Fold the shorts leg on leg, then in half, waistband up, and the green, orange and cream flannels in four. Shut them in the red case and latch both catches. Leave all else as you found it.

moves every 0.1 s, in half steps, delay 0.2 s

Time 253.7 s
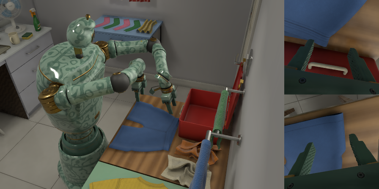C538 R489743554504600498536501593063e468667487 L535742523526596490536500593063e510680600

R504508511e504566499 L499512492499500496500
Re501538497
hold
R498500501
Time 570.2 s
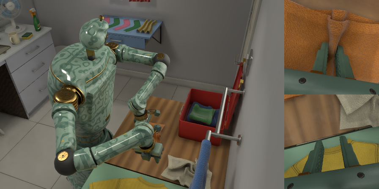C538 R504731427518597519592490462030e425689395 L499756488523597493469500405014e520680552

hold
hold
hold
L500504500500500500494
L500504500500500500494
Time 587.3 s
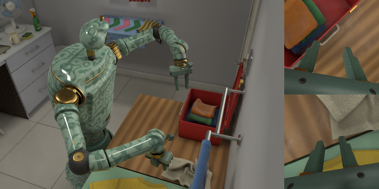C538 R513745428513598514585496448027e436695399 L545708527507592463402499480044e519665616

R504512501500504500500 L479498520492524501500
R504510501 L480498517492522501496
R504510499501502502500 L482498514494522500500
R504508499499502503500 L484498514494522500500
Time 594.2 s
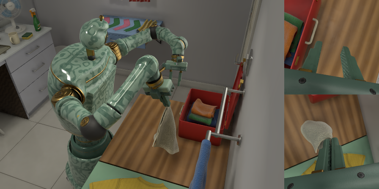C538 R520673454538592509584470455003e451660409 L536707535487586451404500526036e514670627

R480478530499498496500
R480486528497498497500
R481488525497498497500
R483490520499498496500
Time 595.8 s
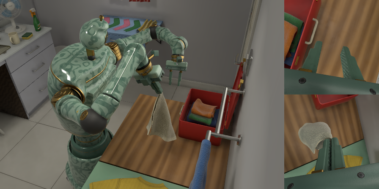C538 R513666465543590507583463458003e452655412 L536707535487586451404500526036e514670627

hold
hold
hold
hold
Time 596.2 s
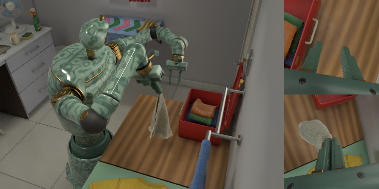C538 R513666465543590507583463458003e452655412 L536707535487586451404500526036e514670627

hold
hold
hold
hold
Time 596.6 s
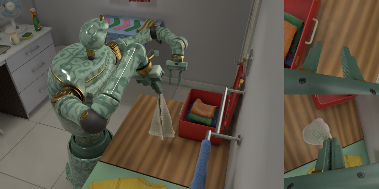C538 R513666465543590507583463458003e452655412 L536707535487586451404500526036e514670627

hold
hold
hold
hold
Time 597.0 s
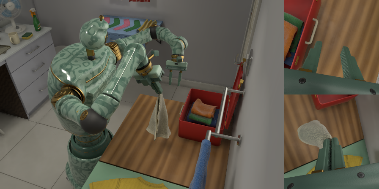C538 R513666465543590507583463458003e452655412 L536707535487586451404500526036e514670627

hold
hold
hold
hold
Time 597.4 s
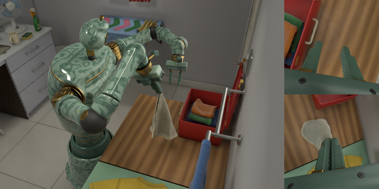C538 R513666465543590507583463458003e452655412 L536707535487586451404500526036e514670627

hold
hold
hold
hold
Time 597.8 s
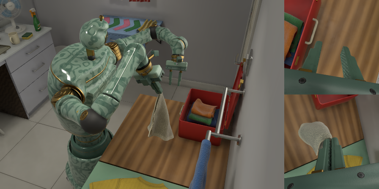C538 R513666465543590507583463458003e452655412 L536707535487586451404500526036e514670627

hold
hold
hold
hold
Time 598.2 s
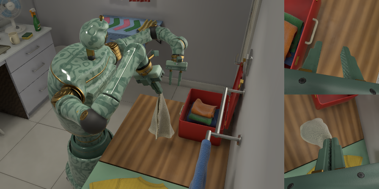C538 R513666465543590507583463458003e452655412 L536707535487586451404500526036e514670627

hold
hold
hold
hold
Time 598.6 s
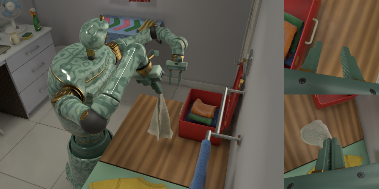C538 R513666465543590507583463458003e452655412 L536707535487586451404500526036e514670627

hold
hold
hold
hold
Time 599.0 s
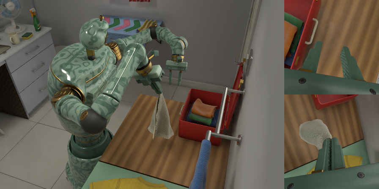C538 R513666465543590507583463458003e452655412 L536707535487586451404500526036e514670627

hold
hold
hold
hold
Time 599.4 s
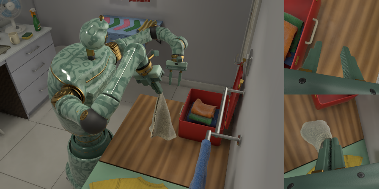C538 R513666465543590507583463458003e452655412 L536707535487586451404500526036e514670627

hold
hold
hold
hold
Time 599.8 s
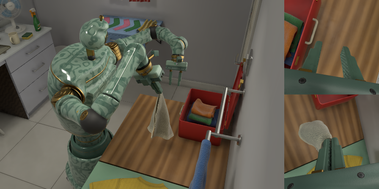C538 R513666465543590507583463458003e452655412 L536707535487586451404500526036e514670627

hold
hold
hold
hold
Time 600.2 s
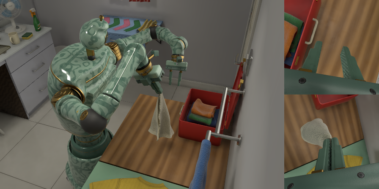C538 R513666465543590507583463458003e452655412 L536707535487586451404500526036e514670627

hold
hold
hold
hold
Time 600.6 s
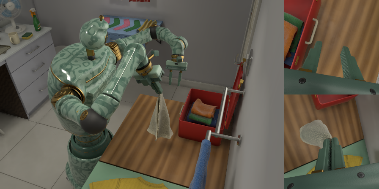C538 R513666465543590507583463458003e452655412 L536707535487586451404500526036e514670627

hold
hold
hold
hold
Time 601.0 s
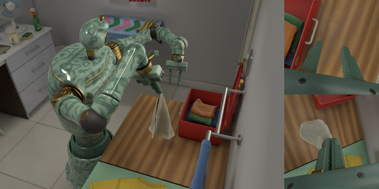C538 R513666465543590507583463458003e452655412 L536707535487586451404500526036e514670627

hold
hold
hold
hold
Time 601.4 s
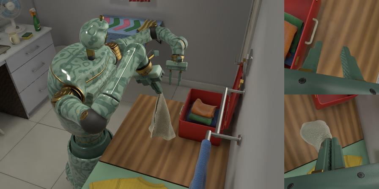C538 R513666465543590507583463458003e452655412 L536707535487586451404500526036e514670627

hold
hold
hold
hold
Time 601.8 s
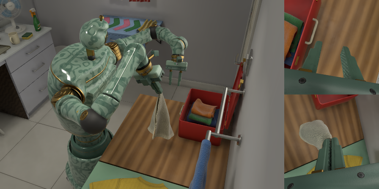C538 R513666465543590507583463458003e452655412 L536707535487586451404500526036e514670627

hold
hold
hold
hold
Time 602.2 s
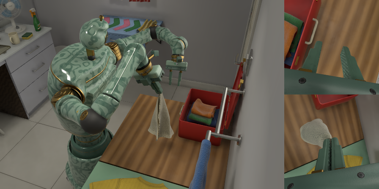C538 R513666465543590507583463458003e452655412 L536707535487586451404500526036e514670627

hold
hold
hold
hold
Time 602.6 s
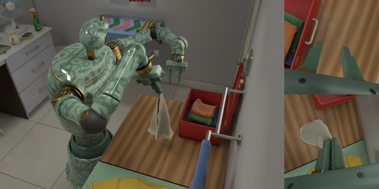C538 R513666465543590507583463458003e452655412 L536707535487586451404500526036e514670627

hold
hold
hold
hold
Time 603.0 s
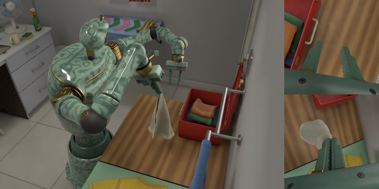C538 R513666465543590507583463458003e452655412 L536707535487586451404500526036e514670627

hold
hold
hold
hold
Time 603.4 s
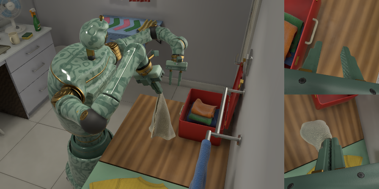C538 R513666465543590507583463458003e452655412 L536707535487586451404500526036e514670627

hold
hold
hold
hold
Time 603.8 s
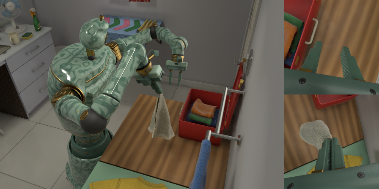C538 R513666465543590507583463458003e452655412 L536707535487586451404500526036e514670627

hold
hold
hold
hold
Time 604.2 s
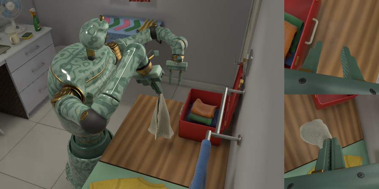C538 R513666465543590507583463458003e452655412 L536707535487586451404500526036e514670627

hold
hold
hold
hold
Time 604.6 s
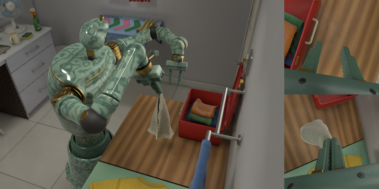C538 R513666465543590507583463458003e452655412 L536707535487586451404500526036e514670627

hold
hold
hold
hold
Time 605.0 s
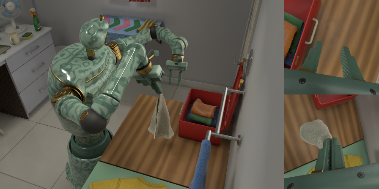C538 R513666465543590507583463458003e452655412 L536707535487586451404500526036e514670627

hold
hold
hold
hold
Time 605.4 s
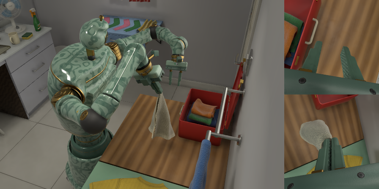C538 R513666465543590507583463458003e452655412 L536707535487586451404500526036e514670627

hold
R500498500503506501500 L498500501498500501500
R500498500505512503500 L498500501496500501500
R498498501505516503500 L497498499
R498498501505518503500 L497498497496498499500
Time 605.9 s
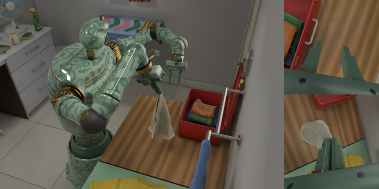C538 R513666465543590507582465455003e452655412 L536707535487586451404500526036e514671627

R499498498507520502500 L495498497496498499500
R500498500509522501500 L495500497496498501500
R500498500509524503500 L494500496494498502500
R500498500509524503500 L494500496494498502500
